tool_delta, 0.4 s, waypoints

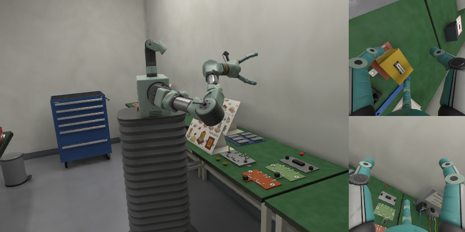R 376 116 1377, 88 7 47, 47 -3 -88, 142, tips 0 -82 147, 71 41 147, -71 41 147. L -1 574 2397, -26 77 58, -31 -64 71, 108, tips 0 62 147, 54 -31 147, -54 -31 147. Base. Camera 1504, -1 24 97, 100 6 0

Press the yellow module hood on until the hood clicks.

R500500500500500500500 L500507483498500500501t500500500i501500501m500500500 B500500500
